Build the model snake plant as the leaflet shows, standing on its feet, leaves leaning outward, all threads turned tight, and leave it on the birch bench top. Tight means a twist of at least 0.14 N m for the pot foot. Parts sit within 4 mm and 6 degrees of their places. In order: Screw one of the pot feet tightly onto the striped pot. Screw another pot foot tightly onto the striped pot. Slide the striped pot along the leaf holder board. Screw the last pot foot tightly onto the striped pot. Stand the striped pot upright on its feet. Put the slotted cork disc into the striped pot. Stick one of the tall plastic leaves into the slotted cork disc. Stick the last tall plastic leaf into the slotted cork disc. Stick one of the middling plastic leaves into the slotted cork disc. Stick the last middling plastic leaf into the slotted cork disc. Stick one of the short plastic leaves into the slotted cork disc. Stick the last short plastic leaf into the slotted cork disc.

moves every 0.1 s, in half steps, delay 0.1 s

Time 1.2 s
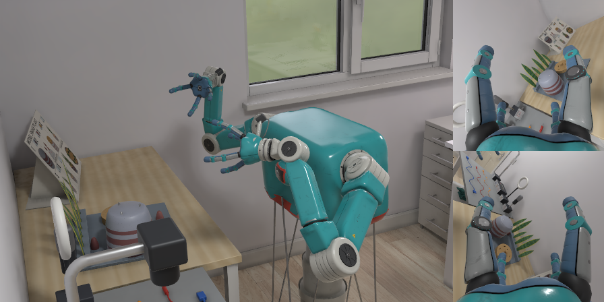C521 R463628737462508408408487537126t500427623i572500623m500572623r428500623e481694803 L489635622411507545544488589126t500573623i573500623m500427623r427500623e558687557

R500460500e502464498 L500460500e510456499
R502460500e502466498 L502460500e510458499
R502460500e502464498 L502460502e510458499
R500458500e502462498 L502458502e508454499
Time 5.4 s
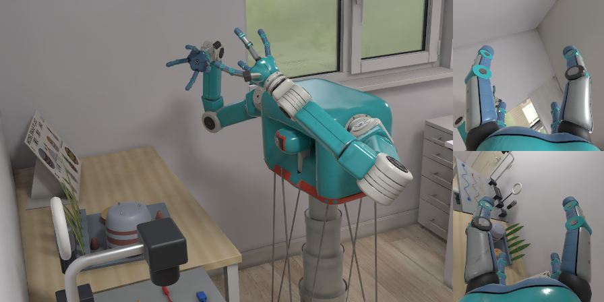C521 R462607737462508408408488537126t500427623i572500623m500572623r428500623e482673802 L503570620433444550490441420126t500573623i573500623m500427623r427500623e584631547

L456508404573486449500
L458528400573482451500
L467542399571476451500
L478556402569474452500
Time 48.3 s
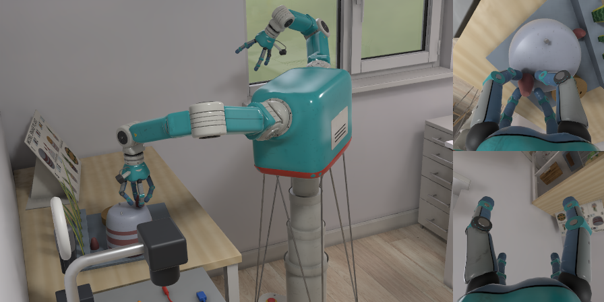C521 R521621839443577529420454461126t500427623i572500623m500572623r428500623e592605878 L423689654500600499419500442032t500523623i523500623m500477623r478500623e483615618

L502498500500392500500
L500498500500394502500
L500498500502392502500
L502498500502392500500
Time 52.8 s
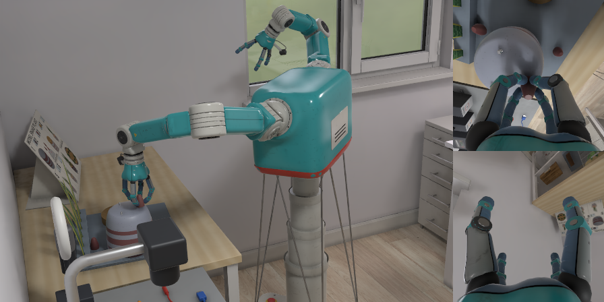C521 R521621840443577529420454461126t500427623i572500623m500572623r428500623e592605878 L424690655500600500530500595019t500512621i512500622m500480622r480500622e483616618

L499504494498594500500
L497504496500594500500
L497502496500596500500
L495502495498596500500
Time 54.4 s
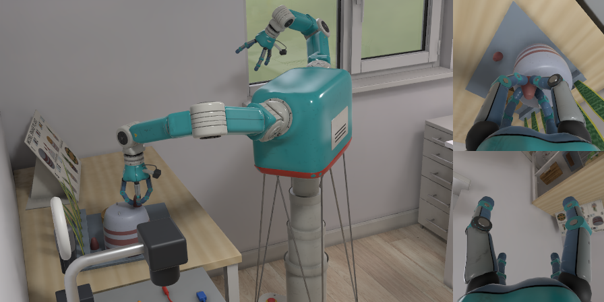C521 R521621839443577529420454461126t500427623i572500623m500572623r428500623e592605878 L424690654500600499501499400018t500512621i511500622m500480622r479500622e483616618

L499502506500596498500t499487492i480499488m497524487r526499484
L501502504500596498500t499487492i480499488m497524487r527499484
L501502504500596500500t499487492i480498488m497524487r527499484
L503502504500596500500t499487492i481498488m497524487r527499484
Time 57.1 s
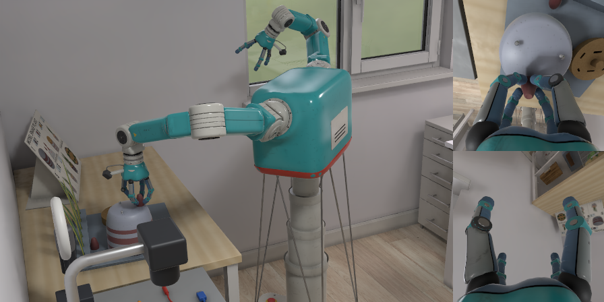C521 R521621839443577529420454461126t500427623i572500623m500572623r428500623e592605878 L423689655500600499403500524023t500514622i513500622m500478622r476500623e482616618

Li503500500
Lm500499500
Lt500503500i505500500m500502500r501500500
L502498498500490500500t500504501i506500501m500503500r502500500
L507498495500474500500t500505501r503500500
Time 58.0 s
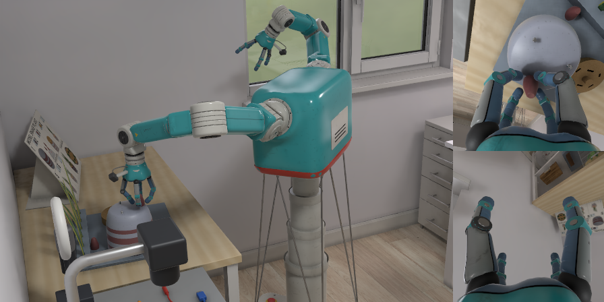C521 R521621839443577529420454461126t500427623i572500623m500572623r428500623e592605878 L424689654500600499403500474030t500521623i522500623m500478623r476500623e483615617

L500498500502392500500r504500499
L500498500502392500500
L500498498500392502500r503500500
L500498498500392502500m500501499
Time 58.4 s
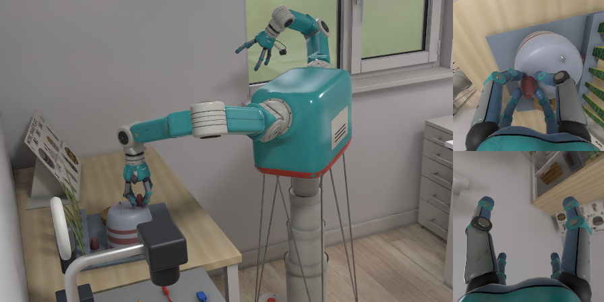C521 R521621839443577529420454461126t500427623i572500623m500572623r428500623e592605878 L424690654501600499453500412032t500521623i522500623m500476624r478500623e483615617

L500498500502392502500r501500500
L500498500502392500500m500504498r499500500
L500498498502392500500
L500498498500392500500m500504499
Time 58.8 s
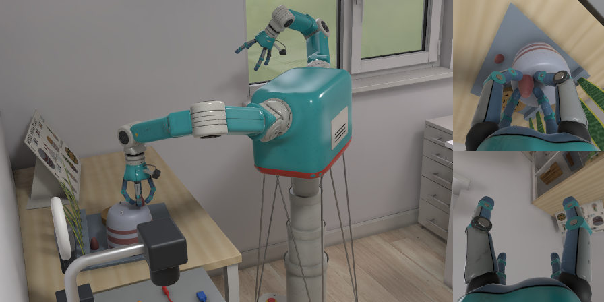C521 R521621839443577529420454461126t500427623i572500623m500572623r428500623e592605878 L424690654500600500532500405032t500521623i522500623m500476623r479500623e483615617

L500498498500392500500r499500500
L500498500500394502500
L500498500500394502500m500503499
L500498498502392502500m500501499
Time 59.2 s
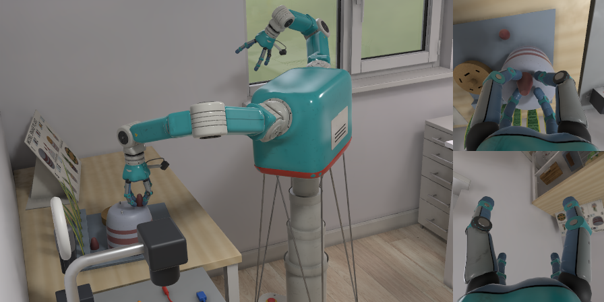C521 R521621839443577529420454461126t500427623i572500623m500572623r428500623e592605878 L424689654500600499591499458029t500521623i524500623m500479623r478500623e483616617

L500498498502392500500i497500499m500499500
L500498498502392500500m500498501
L500498500500392502500i496500499
L502498498500392502500i496500499
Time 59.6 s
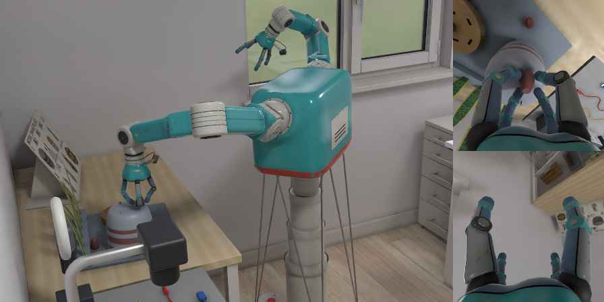C521 R521621839443577529420454461126t500427623i572500623m500572623r428500623e592605878 L424690654500600499593500537029t500521623i524500623m500479623r478500623e483615617

L502498500502392500500i496500499
L500498500502392500500i496500499
L500498500500392502500t500499500
L500498498500392502500
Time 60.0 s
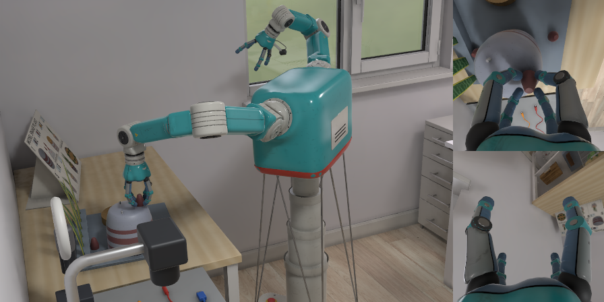C521 R521621839443577529420454461126t500427623i572500623m500572623r428500623e592605878 L424690654501600500537500593032t500523623i521500623m500478623r478500623e483615617

L500498498500392502500i501500500
L500498498500392500500t500497499
L500500498502424500500t500496499
L500500498500468500500
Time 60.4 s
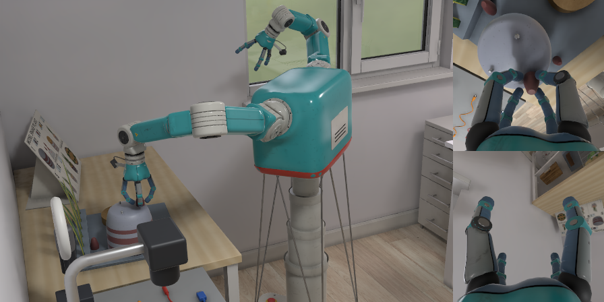C521 R521621839443577529420454461126t500427623i572500623m500572623r428500623e592605878 L424689654501600499461501592032t500523623i521500623m500478623r478500623e483616617

Li501500500
L502498498500500500500
Lt500497499
Li499500500m500501500r501500500
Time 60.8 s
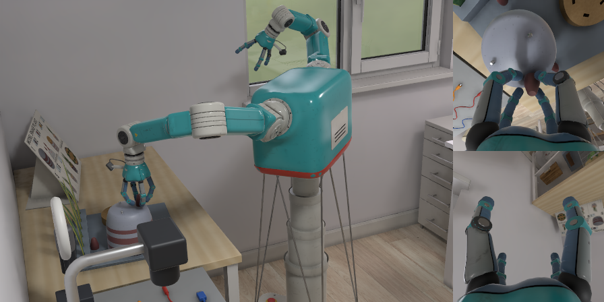C521 R521621839443577529420454461126t500427623i572500623m500572623r428500623e592605878 L424690654500600499454501589031t500522623i522500623m500478623r478500623e483616617

Lt500499499i496500500m500505500r505500500
L500500498
L500502498t500499500i496500500m500505500r501500500
L500502498t500499500i496500500m500505500r499500499
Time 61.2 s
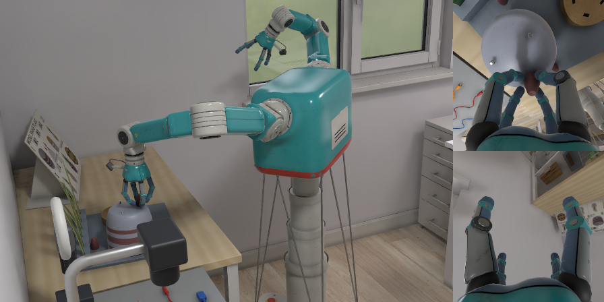C521 R521621839443577529420454461126t500427623i572500623m500572623r428500623e592605878 L424690654501600499454501589027t500523623i518500623m500483623r479500624e483616617

L500502498i496500500m500505500
Li496500500m500505500
L502500500i496500500m500505500
L502502500i496500500m500503500
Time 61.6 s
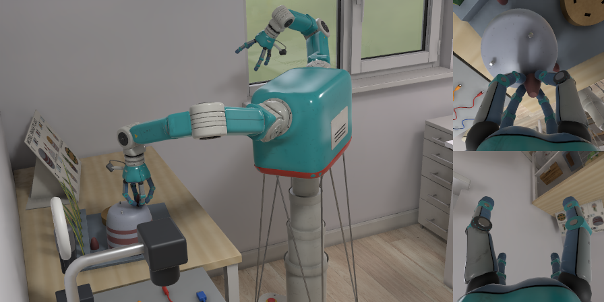C521 R521621839443577529420454461126t500427623i572500623m500572623r428500623e592605878 L424690654500600499454501589023t500523624i514500623m500487624r478500623e483616617

Li498500500m500502499
L502502500t500491496i490500494m500512493r511500496
Lt500484493i481500488m500521487r520500491
Lt500481491i476500484m500525483r524500487
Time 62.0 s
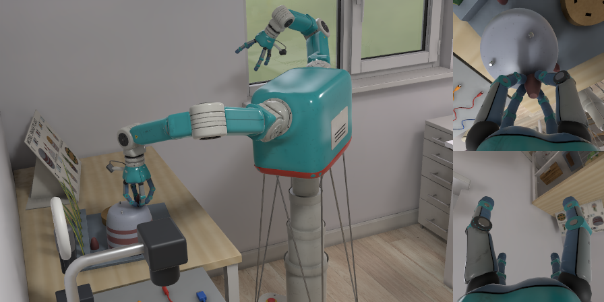C521 R521621839443577529420454461126t500427623i572500623m500572623r428500623e592605878 L424691654500600499454501589020t500522623i512500622m500489623r480500622e483616617

Lt500481491i478500486
L502500502
Lm500523485
L502500502
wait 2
L502500502500528500500
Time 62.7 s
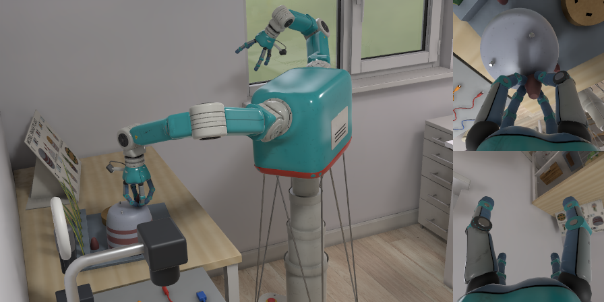C521 R521621839443577529420454461126t500427623i572500623m500572623r428500623e592605878 L424691654500600499454501589018t500522623i511500622m500490622r481500622e483616617

L502502502500566500500
L502500502500588500500
L504500501498594498500
L506500501498596498500
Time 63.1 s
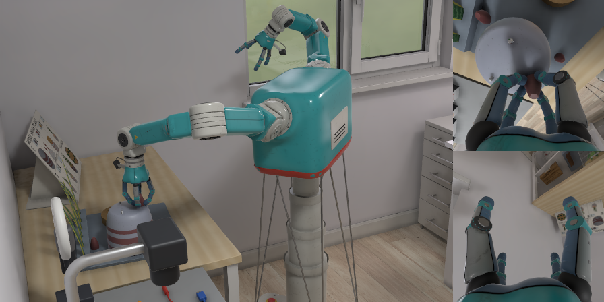C521 R521621839443577529420455461126t500427623i572500623m500572623r428500623e592605878 L424691654500600500511500599018t500522623i511500622m500490622r481500622e483616617

L506500499498594498500
L506502497498594500500
L504502497498594500500i480501487m500522485r522501488
L502500496498596498500
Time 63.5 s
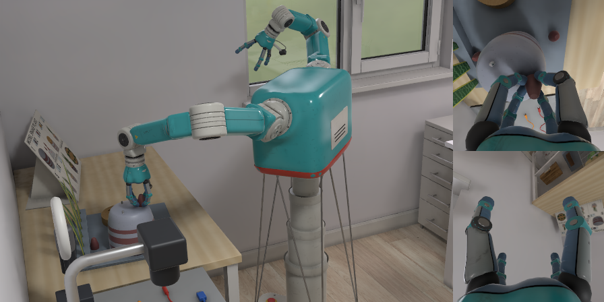C521 R521621840443577529420454461126t500427623i572500623m500572623r428500623e592605878 L424691655500600500572500569018t500522623i511500622m500490622r481500622e483616617

L503500494498596498500i480501487r522501488
L501502494498596500500i480501487r522501488
L501502494498594500500i480501487r522501488
L501500494498594500500i480502487r522502488
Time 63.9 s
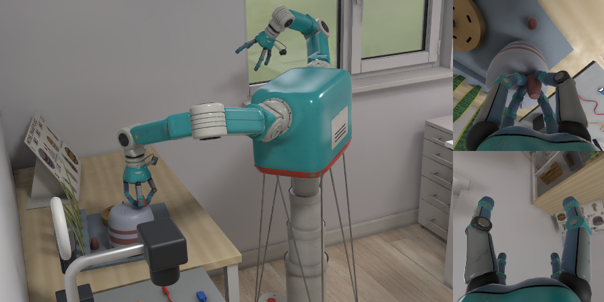C521 R521621840443577529420454461126t500427623i572500623m500572623r428500623e592605878 L425691655500600500600500505018t500522623i511500622m500490622r481500622e483617617

L499502494498594500500t500481490i480502487r522502487
L497502494500596500500i480502487r522502487
L497500496500596500500i480502487r522502488
L497500496498596500500i480502487m499521486r522502488
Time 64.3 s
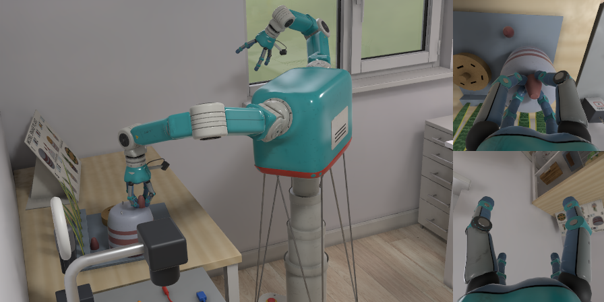C521 R521621840443577529420454461126t500427623i572500623m500572623r428500623e592605878 L425691655501600500579499439018t500522623i511500622m500490622r481500622e483616617

L495500495498594502500i480502487m499521486r522502488
L494500497500594502500i480502487m499521486r522502488
L494500497500596500500i480502487m499521486r522502488
L494500499500596500500i480502487m499521486r522502488
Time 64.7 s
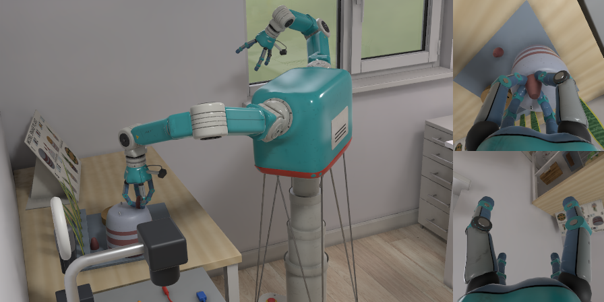C521 R521621839443577529420454461126t500427623i572500623m500572623r428500623e592605878 L425691654501600499521499402018t500522623i511500622m500490622r481500622e483616617

L494500499500594500500i480502487m499521486r522502488
L496500501500594500500i480503487m499521486r522503488
L496500501500596500500i480503487m499521486r522503488
L496500501500596500500i480503487m499521486r522503488
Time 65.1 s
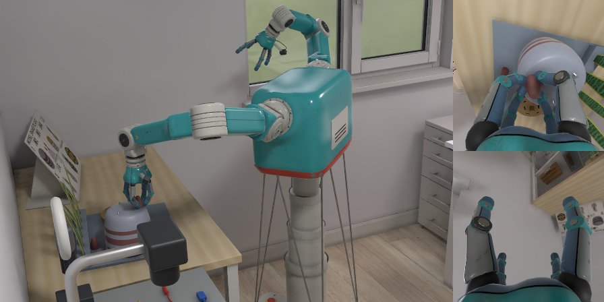C521 R521621839443577529420454461126t500427623i572500623m500572623r428500623e592605878 L425691654501600499453499412018t500522623i511500622m500490622r481500622e483616617

L496500501500594500500i480503487m499521486r522503488
L496500503502594500500i480503487m499521486r522503488
L496498503502596500500i480503487m499521486r522503488
L496500503500596500500i480503487m499521486r522503488
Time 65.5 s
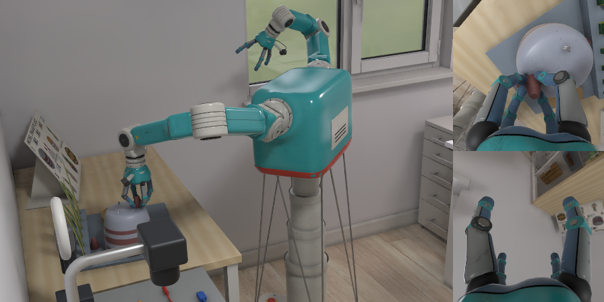C521 R521621839443577529420454461126t500427623i572500623m500572623r428500623e592605878 L425691654500600499407500463018t500522623i511500622m500490622r481500622e483616617

L498500504500596500500i480503487m499521486r522503488
L499500506500592500500i480503487m499521486r522503488
L499500506500560500500i480503487m499521486r522503488
Li480504487m499521486r522504488
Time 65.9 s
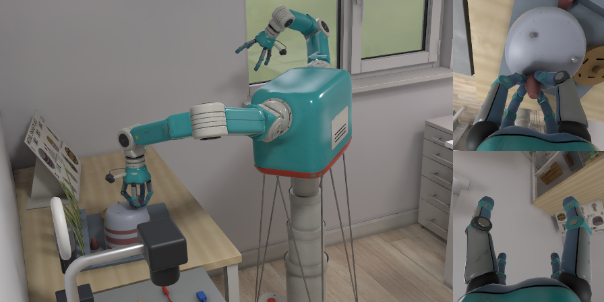C521 R521621839443577529420454461126t500427623i572500623m500572623r428500623e592605878 L424692654500600499403500522018t500522623i511500622m500490622r481500622e483616617

Li480504487m499521486r522504488
Li480504488m499521487r522504488
L500498500500500500500i480504488m499521487r522504488
Li480504488m499521487r522504488
Li481504487m499521486r522504487
Li481504487m499521486r522504487
Lt500482491i482502489m499519488r521502489
Lt500492497i492502496m500509496r510502496
Lt500501500i501500500m500499500r500500501
Lt500502500i502500500m500498500r499500500
Lt500503500i502500500m500497500r497500500
Li502500500
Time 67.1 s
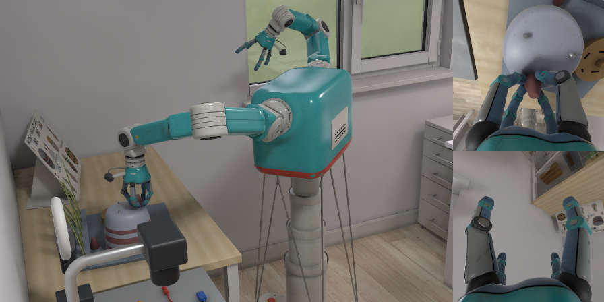C521 R521621839443577529420454461126t500427623i572500623m500572623r428500623e592605878 L424691654500600499403500524023t500524623i513500622m500488623r479500623e483616617

Lt500502500i502500500m500498500
Lt500499500
Lt500497500i505500500m500496500r501500500
L500492502500490500500i508500500m500491500r501500500
L499484508502474500500t500499500i508500501m500491500r500500501
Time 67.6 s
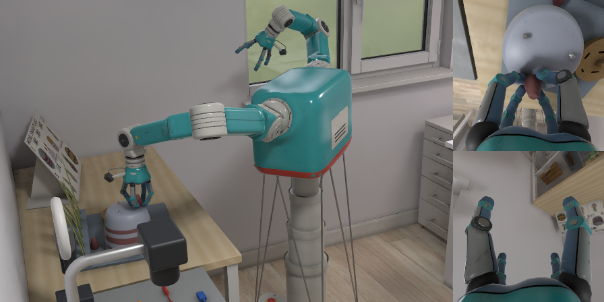C521 R521621839443577529420454461126t500427623i572500623m500572623r428500623e592605878 L424691654500600499403500523026t500524623i517500622m500485623r477500622e483616617

L499484508502446500500i505500501
L499490504500414500500
L500496500500398500500i501500500
L500498498500394502500i501500500r499500500
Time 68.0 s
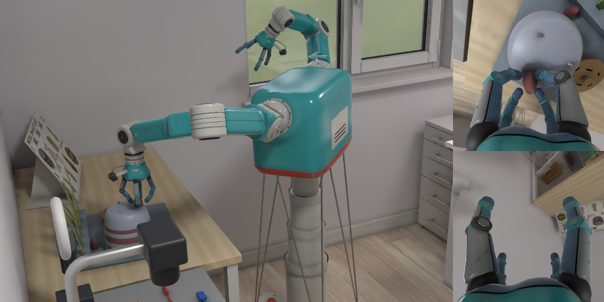C521 R521621839443577529420454461126t500427623i572500623m500572623r428500623e592605878 L424689655500600499403500474033t500524623i523500623m500477623r477500623e482617617

L500498498502392502500
L502498500502392502500
L502498500500392500500
L500498500500392500500
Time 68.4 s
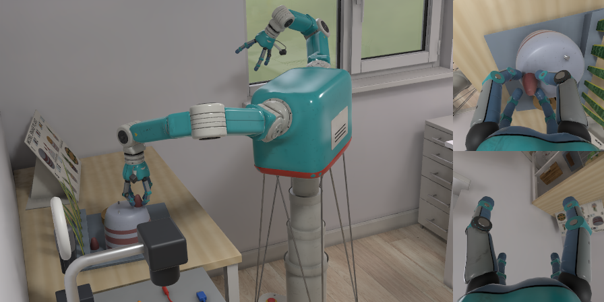C521 R521621839443577529420454461126t500427623i572500623m500572623r428500623e592605878 L424689655500600499452499412034t500524623i523500623m500477623r476500623e483617617

L500498500502392500500
L500498500502392502500
L502498498500392502500
L502498500500392500500
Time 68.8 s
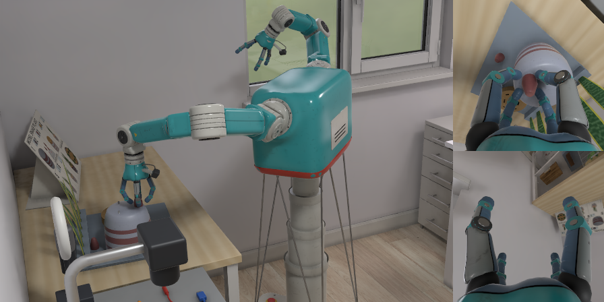C521 R521621839443577529420454461126t500427623i572500623m500572623r428500623e592605878 L424689655500600499532499405034t500524623i523500623m500477623r476500623e483617617

L500498500502392500500
L500498500502392502500
L502498498500392502500
L502496500500392500500
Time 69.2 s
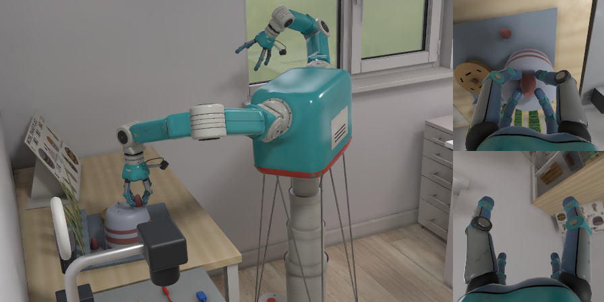C521 R521621839443577529420454461126t500427623i572500623m500572623r428500623e592605878 L424690655500600499591500458034t500524623i523500623m500477623r476500623e483617617

L500496500502392500500
L500498500502392502500
L500498498500392502500
L500498500500392502500
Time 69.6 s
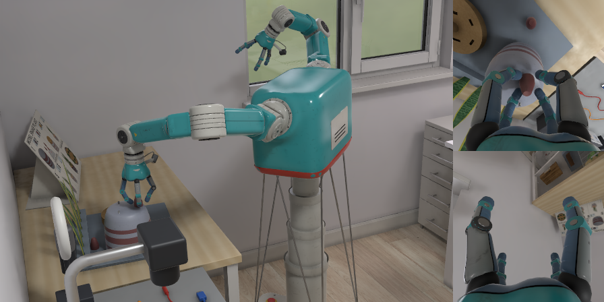C521 R521621839443577529420454461126t500427623i572500623m500572623r428500623e592605878 L424689655500600499593500537034t500524623i523500623m500477623r476500623e483617617

L500498500502394502500
L502498500502394500500
L502498498502392500500
L500498500500392502500
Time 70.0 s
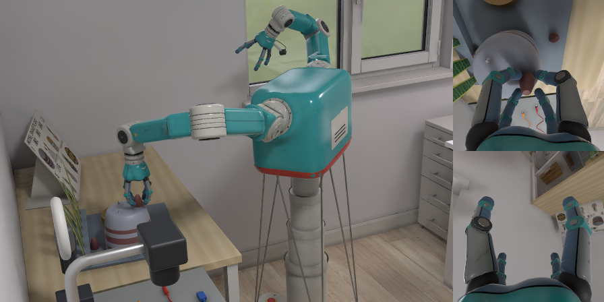C521 R521621839443577529420454461126t500427623i572500623m500572623r428500623e592605878 L424689655501600499537500593034t500524623i523500623m500477623r476500623e483617617

L500498500500392502500
L502496500502394502500
L502496498502424500500
L502498500500468500500
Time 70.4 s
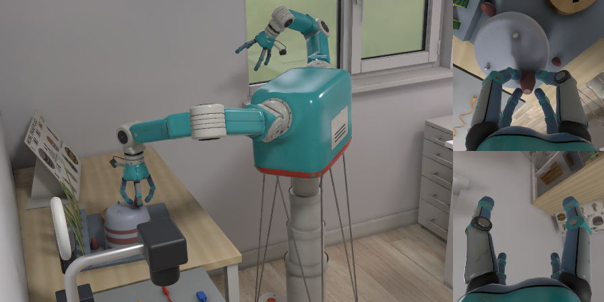C521 R521621839443577529420454461126t500427623i572500623m500572623r428500623e592605878 L424689655500600500461500592034t500524623i523500623m500477623r476500623e483616617

L500498500
L500498500500500500500
Lt500498500i499500500m500501500r502500500
Lt500495500i495500500m500504500r505500500
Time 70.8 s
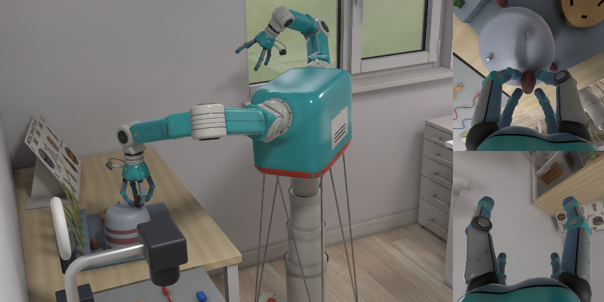C521 R521621839443577529420454461126t500427623i572500623m500572623r428500623e592605878 L424689655500600499454501589033t500523623i523500623m500477623r476500623e483617617

Lt500495500r505500500
Lt500495500i495500500m500504500r505500500
Lt500499500i500500499m500504500r506500500
Lm500504501r505500500
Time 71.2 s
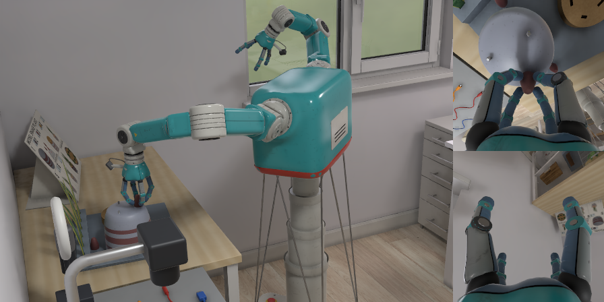C521 R521621839443577529420454461126t500427623i572500623m500572623r428500623e592605878 L424689655500600499455501589025t500519624i521500624m500481623r482500623e483617617

L502502498t500501499i500500499m500505500r506500499
Lm500505500r504500500
L500502500t500497499i498500500m500503499r503500499
L500502500t500489496i488500495m500512493r513500493
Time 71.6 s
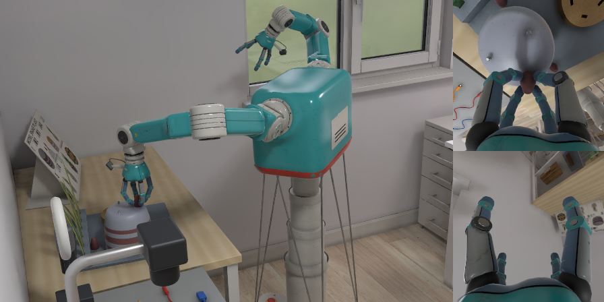C521 R521621839443577529420454461126t500427623i572500623m500572623r428500623e592605878 L424690655500600499455501589023t500520623i521500623m500484624r485500624e482617617

Lt500483492i479500489m500521487r522500486
Lt500481490i475500486m500525484r525500483
Lm500524485
L500502500500528500500i477500487r524500485
L500502500500566500500
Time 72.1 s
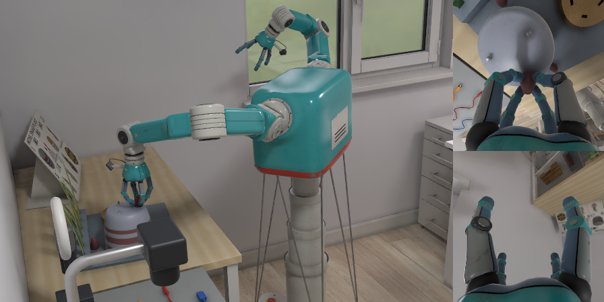C521 R521621839443577529420454461126t500427623i572500623m500572623r428500623e592605878 L424690655500600499462501592019t500518623i519500622m500485622r487500622e483617617

L500502500500588500500
L500500500498594498500
L502500502498594498500
L502502502500596498500
